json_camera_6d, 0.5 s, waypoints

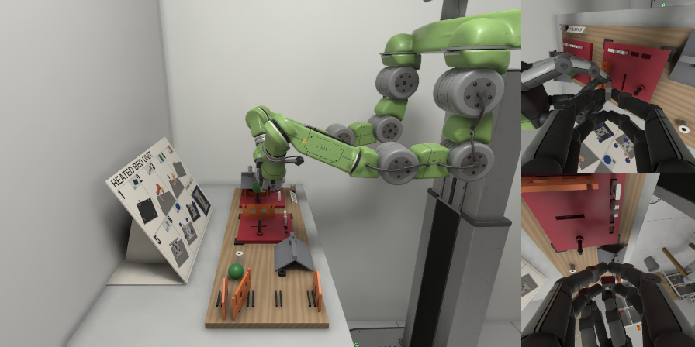R 42 43 1073, 19 95 -26, 98 -21 -4, 0, tips 18 -7 146, 18 7 146, -18 17 146, -18 -17 146. L 23 37 1030, -11 58 81, 11 81 -57, 2, tips 18 9 146, 18 -9 146, -18 -5 145, -18 5 145. Base. Camera 582, -1 -95 -33
{"right": {"position": [0.042, 0.043, 1.073], "rotation": [0.095, 0.242, 0.966, 0.977, -0.210, -0.044], "gripper": 0.000, "thumb": [0.018, -0.007, 0.146], "index": [0.018, 0.007, 0.146], "middle": [-0.018, 0.017, 0.146], "ring": [-0.018, -0.017, 0.146]}, "left": {"position": [0.023, 0.037, 1.030], "rotation": [0.987, -0.025, 0.158, 0.112, 0.815, -0.569], "gripper": 0.002, "thumb": [0.018, 0.009, 0.146], "index": [0.018, -0.009, 0.146], "middle": [-0.018, -0.005, 0.145], "ring": [-0.018, 0.005, 0.145]}, "base": [0.000, 0.000, 0.000]}

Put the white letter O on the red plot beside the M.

{"right": {"position": [0.043, 0.043, 1.073], "rotation": [0.093, 0.242, 0.966, 0.977, -0.209, -0.041], "gripper": 0.029, "thumb": [0.018, -0.023, 0.147], "index": [0.018, 0.023, 0.147], "middle": [-0.018, 0.023, 0.146], "ring": [-0.018, -0.023, 0.147]}, "left": {"position": [0.023, 0.037, 1.029], "rotation": [0.987, -0.025, 0.158, 0.112, 0.815, -0.569], "gripper": 0.000, "thumb": [0.018, -0.002, 0.141], "index": [0.018, 0.007, 0.138], "middle": [-0.018, 0.009, 0.138], "ring": [-0.018, -0.009, 0.138]}, "base": [0.000, 0.000, 0.000]}
